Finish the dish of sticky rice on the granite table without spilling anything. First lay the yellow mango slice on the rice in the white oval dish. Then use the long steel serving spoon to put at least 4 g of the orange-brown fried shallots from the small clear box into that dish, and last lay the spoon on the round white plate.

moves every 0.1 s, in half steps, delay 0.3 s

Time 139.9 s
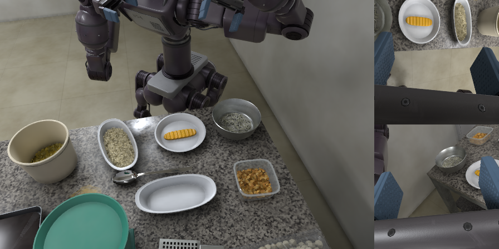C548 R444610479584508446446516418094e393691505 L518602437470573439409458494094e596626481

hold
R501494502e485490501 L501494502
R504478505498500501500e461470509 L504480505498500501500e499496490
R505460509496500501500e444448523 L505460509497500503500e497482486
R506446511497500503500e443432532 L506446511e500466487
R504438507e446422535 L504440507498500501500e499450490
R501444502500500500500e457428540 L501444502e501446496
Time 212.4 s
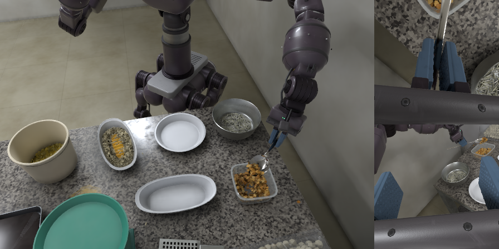C548 R444580479584507447446516417094e368648534 L564669378475592470422500563011e588591470

hold
hold
hold
hold
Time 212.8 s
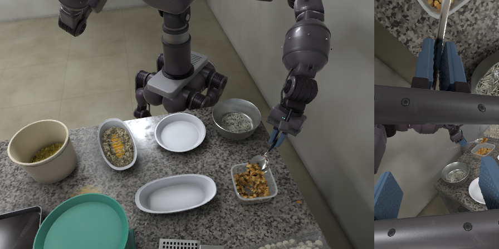C548 R444580479584507447446516417094e368648534 L564669378475592470422500563011e588591470

hold
hold
hold
hold
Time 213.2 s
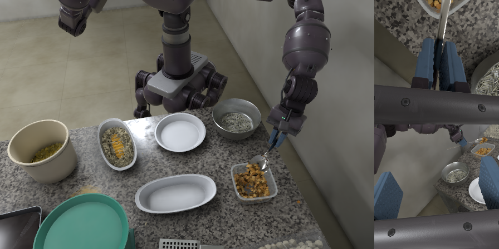C548 R444580479584507447446516417094e368648534 L564669378475592470422500563011e588591470

hold
hold
hold
hold
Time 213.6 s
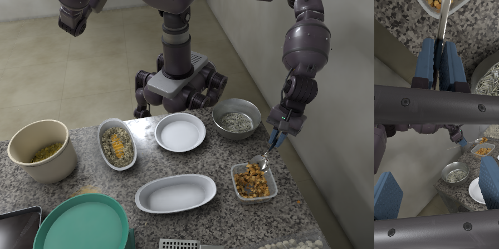C548 R444580479584507447446516417094e368648534 L564669378475592470422500563011e588591470

hold
hold
hold
hold
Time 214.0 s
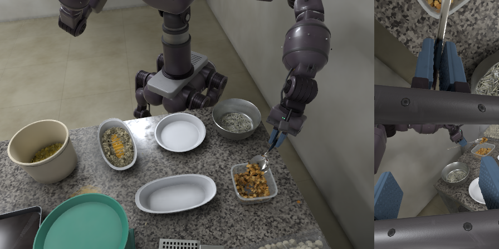C548 R444580479584507447446516417094e368648534 L564669378475592470422500563011e588591470

hold
hold
hold
hold
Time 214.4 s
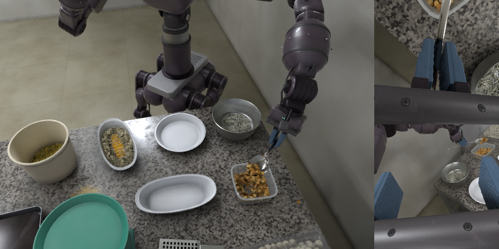C548 R444580479584507447446516417094e368648534 L564669378475592470422500563011e588591470

hold
hold
hold
hold
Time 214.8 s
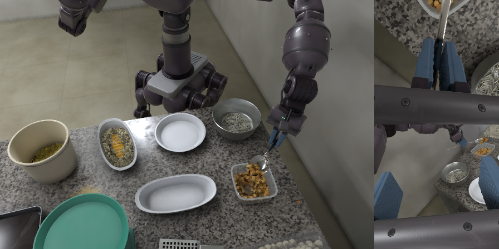C548 R444580479584507447446516417094e368648534 L564669378475592470422500563011e588591470

hold
hold
hold
hold
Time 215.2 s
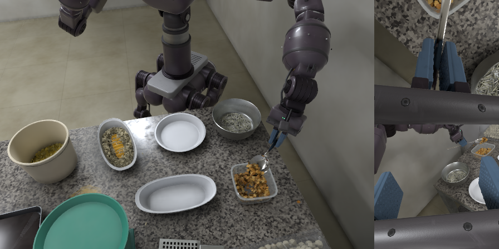C548 R444580479584507447446516417094e368648534 L564669378475592470422500563011e588591470

hold
hold
hold
hold
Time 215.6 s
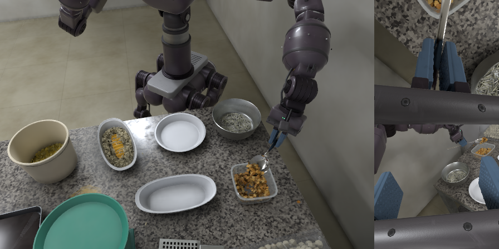C548 R444580479584507447446516417094e368648534 L564669378475592470422500563011e588591470

hold
L485498505
L470498510
L453498516500498500500
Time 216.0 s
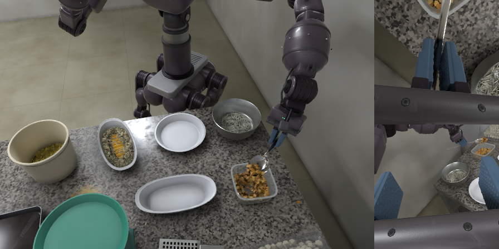C548 R444580479584507447446516417094e368648534 L564669378475592470422500563011e588591470

L443498519
L427498527500498500500
L414498532501498502500
L402496535499498503500
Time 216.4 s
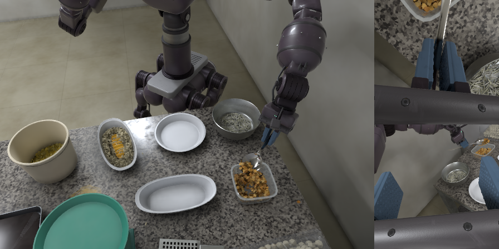C548 R444580479584507447446516417094e368648534 L557669380476592469422500562011e588590470

L398498537501496502500
L398498537e486500484
L398498535500498500500e483510481
L396496535498498501500e483516481
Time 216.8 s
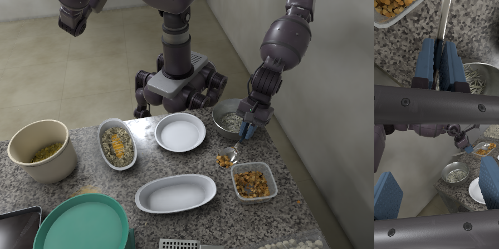C548 R444580479584507447446516417094e368648534 L540669387476592469421500561011e587588469

L397498537500496500500
L398496537
L398500537501496502500
L398498535
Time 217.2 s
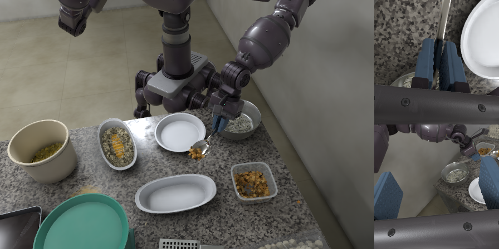C548 R444580479584507447446516417094e368648534 L519669394477592468419500559011e584590466

L398496537500498500500
L398496537500498500500
L398500537500496500500
L400504536
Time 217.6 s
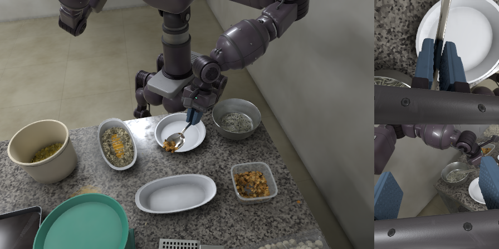C548 R444580479584507447446516417094e368648534 L498668402477592468418500557011e578596461

L402506535500498500500e437542464
L404512535500498500500e433542466
L408518533e430546469
L412526532498498501500e430550475
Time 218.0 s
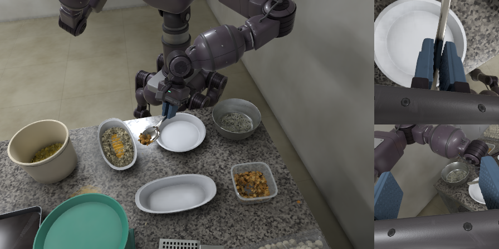C548 R444580479584507447446516417094e368647534 L478669409478592468417500555011e568606453

L417528530499496503500e430546480
L429528526
L444526521
L458518514500500500500
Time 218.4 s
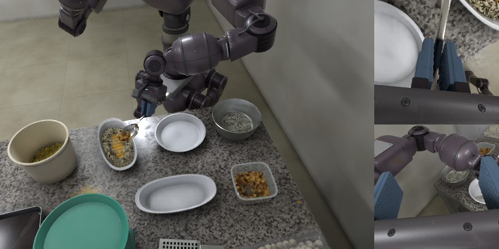C548 R444580479584508447446516417094e368648534 L459673415479592467416500554011e554615447

L472510512
L485504505
L496502501
hold
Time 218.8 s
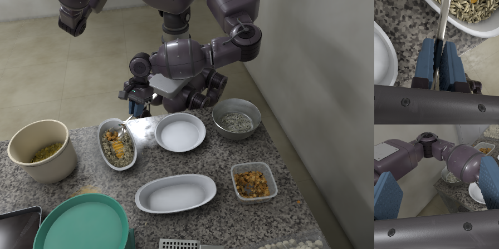C548 R444580479584507447446516417094e368648534 L448678419479592467415500553011e543622445

hold
hold
hold
hold
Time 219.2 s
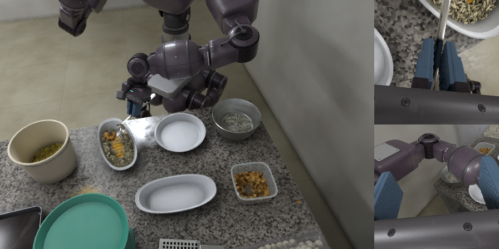C548 R444580479584507447446516417094e368648534 L447678420479592467415500553011e542623445

hold
hold
hold
hold
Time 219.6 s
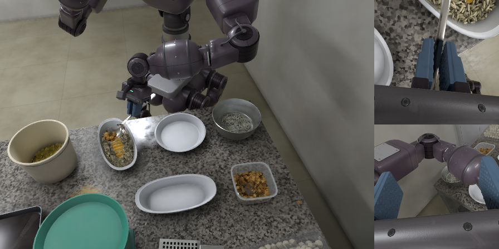C548 R444580479584507447446516417094e368648534 L447678420479592467415500553011e542623445

hold
hold
hold
hold
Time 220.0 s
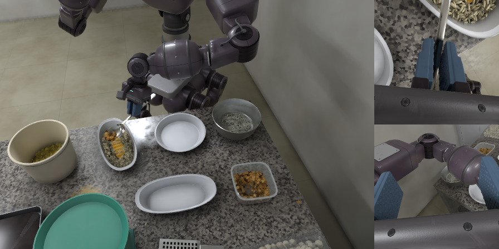C548 R444580479584507447446516417094e368648534 L447678420479592467415500553011e542623445

hold
hold
hold
hold
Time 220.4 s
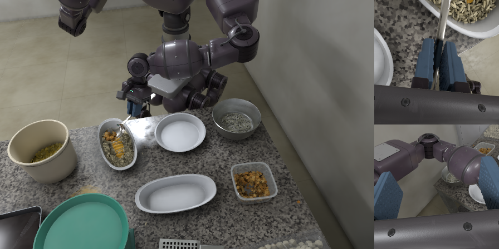C548 R444580479584507447446516417094e368648534 L447678420479592467415500553011e542623445

hold
hold
hold
hold
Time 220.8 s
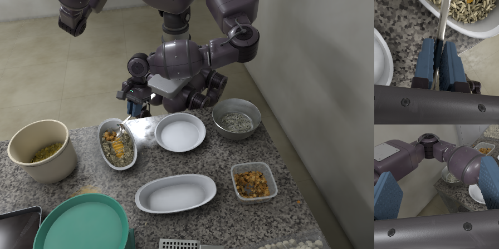C548 R444580479584507447446516417094e368648534 L447678420479592467415500553011e542623445

hold
hold
hold
hold
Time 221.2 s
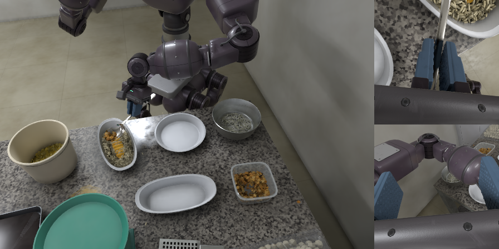C548 R444580479584507447446516417094e368648534 L447678420479592467415500553011e542623445

hold
hold
hold
hold
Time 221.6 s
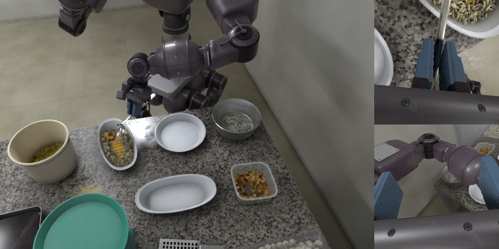C548 R444580479584507447446516417094e368648534 L447678420479592467415500553011e542623445

hold
hold
hold
hold
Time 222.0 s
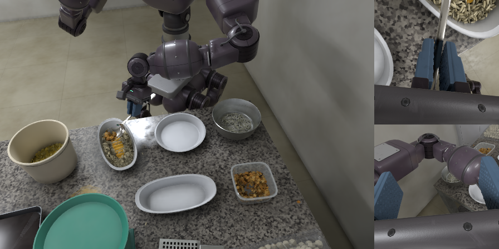C548 R444580479584507447446516417094e368648534 L447678420479592467415500553011e542623445

hold
hold
hold
hold
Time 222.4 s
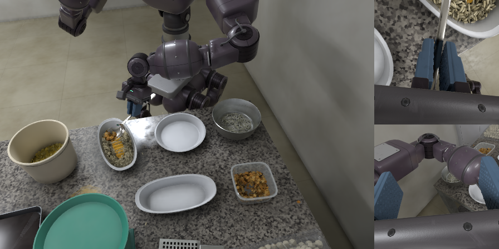C548 R444580479584507447446516417094e368648534 L447678420479592467415500553011e542623445

hold
hold
hold
hold
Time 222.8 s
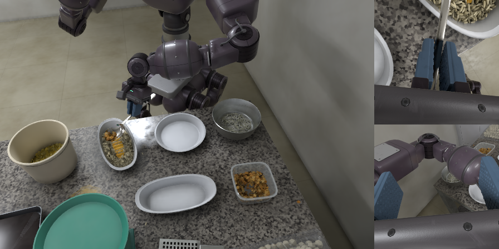C548 R444580479584507447446516417094e368648534 L447678420479592467415500553011e542623445

hold
hold
hold
hold
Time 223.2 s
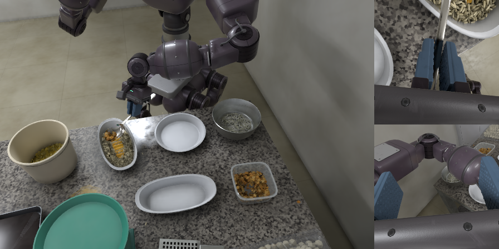C548 R444580479584507447446516417094e368648534 L447678420479592467415500553011e542623445

hold
hold
hold
hold
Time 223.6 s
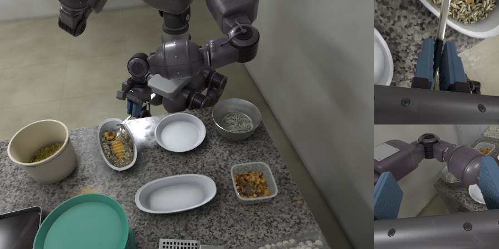C548 R444580479584507447446516417094e368648534 L447678420479592467415500553011e542623445

hold
hold
hold
hold
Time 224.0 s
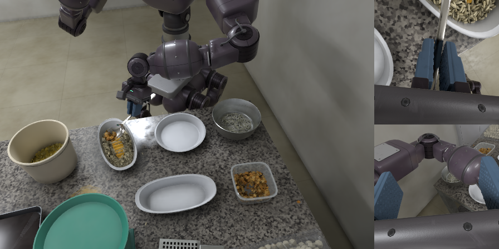C548 R444580479584507447446516417094e368648534 L447678420479592467415500553011e542623445

hold
L497498503506498506500
L496496508517496511500
L495496510527494518500
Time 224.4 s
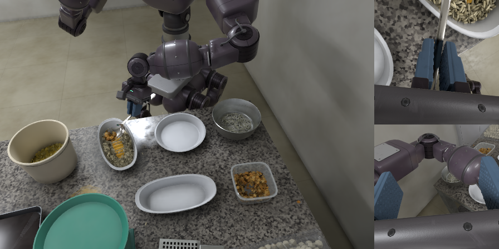C548 R444580479584507447446516417094e368648534 L447678420479592467415500553011e542623445

L494494513534492524500
L494492513539492527500
L493490511539490529500
L492488507539488529500
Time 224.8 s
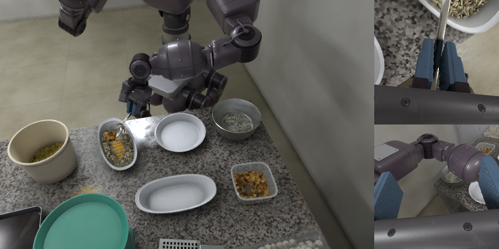C548 R444580479584507447446516417094e368648534 L446678421471593479414485549011e543624445

L490488508539488527500
L491486503539486527500
L490486501539484527500
L492486496538482529500
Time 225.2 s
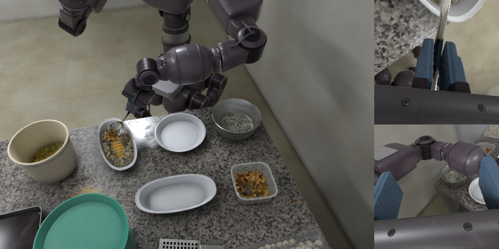C548 R444580479584507447446516417094e368648534 L445675423454589502417456534011e548626447

L494486494536482530500
L497486491535480528500
L497486491533478529500
L499488490532478531500
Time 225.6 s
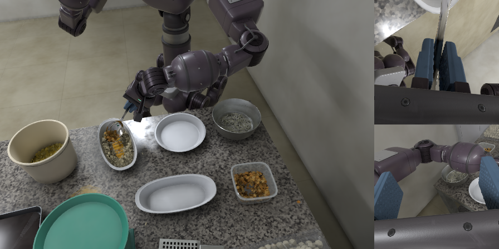C548 R444580479584507447446516417094e368648534 L443673423436575518426434511011e550631450

L501492491529478535500
L503494490527476535500
L505496490523474537500
L508496491523474537500
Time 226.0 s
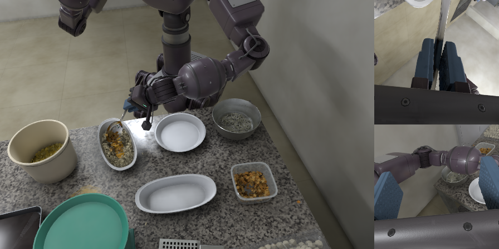C548 R444580479584507447446516417094e368648534 L442670422419555522442421483011e553639455

L511498490523476537500
L515498489521476537500
L517498488520476535500
L516498490516480528500
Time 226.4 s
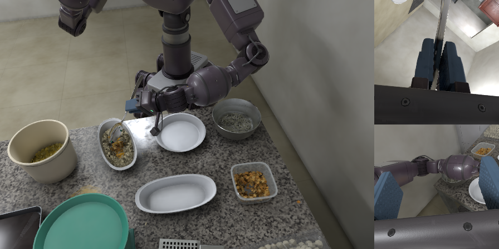C548 R444580479584507447446516417094e368648534 L444669420405529514468414461011e556650463

L511498494511488520500
L506500498506494511500
hold
hold
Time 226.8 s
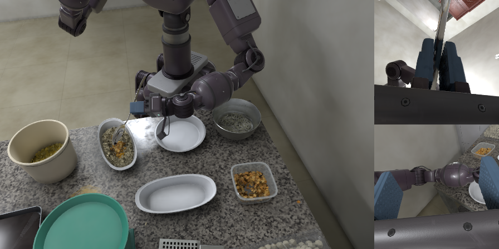C548 R444580479584507447446516417094e368648534 L447669417400506502494415447011e557662474

hold
hold
hold
hold
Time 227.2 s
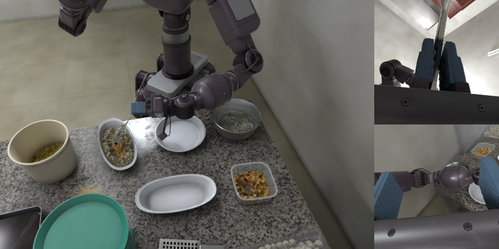C548 R444580479584507447446516417094e368648534 L448669417400503500497416445011e557665476

hold
hold
hold
hold
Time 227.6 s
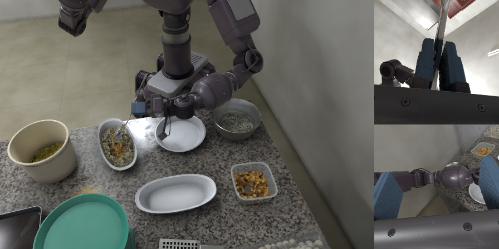C548 R444580479584507447446516417094e368648534 L447669417400503500497416445011e557665476

hold
hold
hold
hold
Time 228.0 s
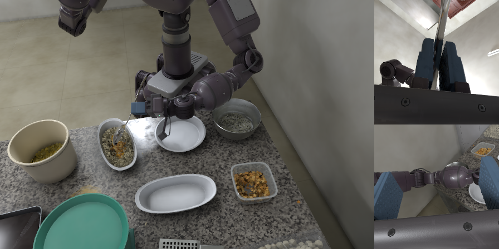C548 R444580479584507447446516417094e368648534 L447669417400503500497416446011e556665476

hold
hold
hold
hold
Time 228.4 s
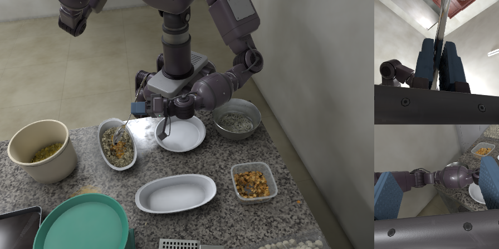C548 R444580479584507447446516417094e368648534 L447669417400503500497416446011e556665476

hold
hold
hold
hold
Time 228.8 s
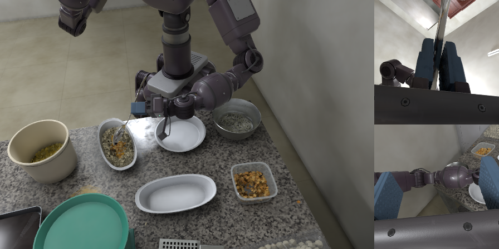C548 R444580479584507447446516417094e368648534 L447669417400503500497416446011e557665476

hold
hold
hold
hold
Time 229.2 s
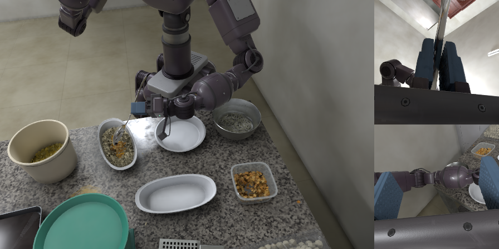C548 R444580479584507447446516417094e368648534 L447669417400503500497416446011e557665476

hold
hold
hold
hold
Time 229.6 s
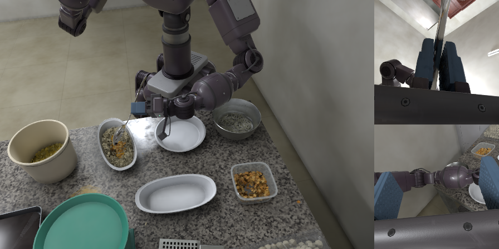C548 R444580479584507447446516417094e368648534 L447669417400503500497416446011e557665476

hold
hold
hold
hold
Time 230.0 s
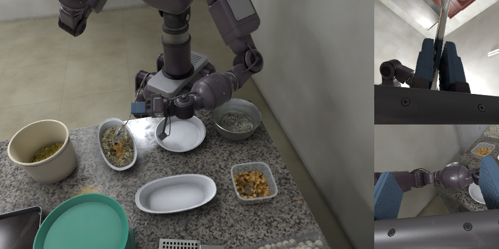C548 R444580479584507447446516417094e368648534 L447669417400503500497416446011e557665476

hold
hold
hold
hold
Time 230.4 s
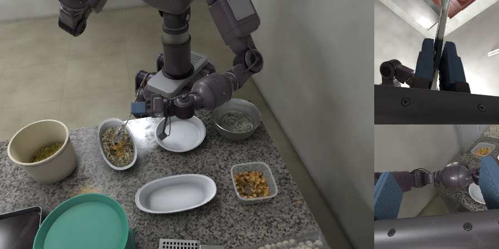C548 R444580479584507447446516417094e368648534 L447669417400503500497416446011e557665476

hold
hold
hold
hold
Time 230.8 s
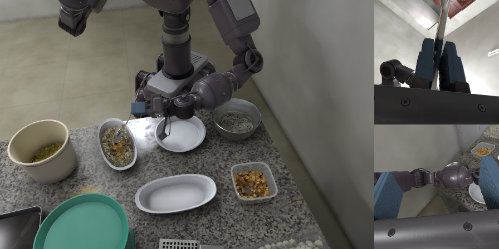C548 R444580479584507447446516417094e368648534 L447669417400503500497416446011e557665476

hold
hold
hold
hold
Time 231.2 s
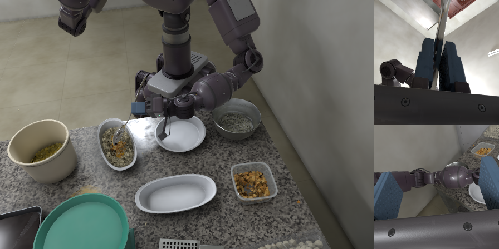C548 R444580479584507447446516417094e368648534 L447669417400503500497416446011e557665476

hold
hold
hold
hold
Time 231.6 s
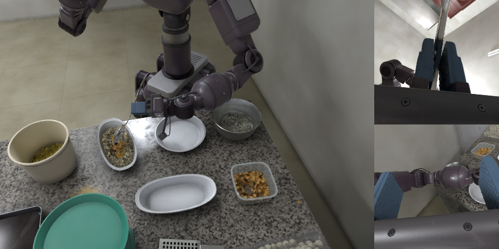C548 R444580479584507447446516417094e368648534 L447669417400503500497416446011e557665476

hold
hold
hold
hold
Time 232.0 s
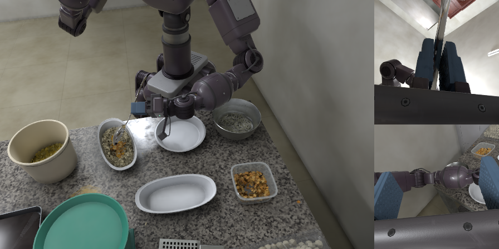C548 R444580479584507447446516417094e368648534 L447669417400503500497416446011e557665476

hold
hold
hold
hold
